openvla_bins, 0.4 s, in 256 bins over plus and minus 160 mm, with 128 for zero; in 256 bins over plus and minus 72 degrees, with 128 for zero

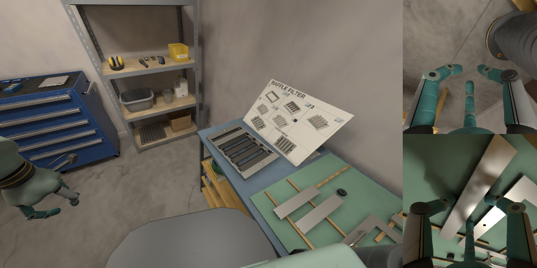R 729 368 404, -3 71 70, -90 28 -32, 63, tips 0 -40 147, 34 20 147, -34 20 147. L -412 207 406, 0 73 69, 100 -1 1, 34, tips 0 25 147, 22 -12 146, -21 -13 147. Base. Camera 1432, 0 -73 -68

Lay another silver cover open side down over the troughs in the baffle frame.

128 128 128 128 128 128 97 128 132 128 124 125 128 132 126 128 128 128 128 128 128 128 61 128 128 128 128 128 128 128 128 128 128 128 128
